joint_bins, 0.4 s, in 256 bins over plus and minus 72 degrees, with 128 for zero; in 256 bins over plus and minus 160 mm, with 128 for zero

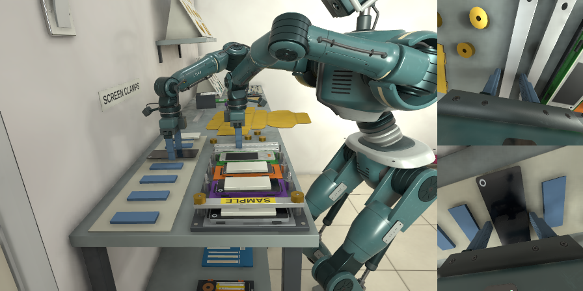R joints 100 7 -121 48 -61 76 53, 608 -102 17, -1 0 -100, -33 -94 0, 79. L joints 110 -9 -116 84 -65 64 65, 389 -111 15, -1 -1 -100, 30 95 -2, 40. Torso joints 297. Base. Camera 639 795 343, -18 -92 -34, -97 22 -7

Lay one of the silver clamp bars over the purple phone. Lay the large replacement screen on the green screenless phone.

128 128 128 128 128 128 128 184 127 128 127 128 127 127 128 93 128 128 128 128
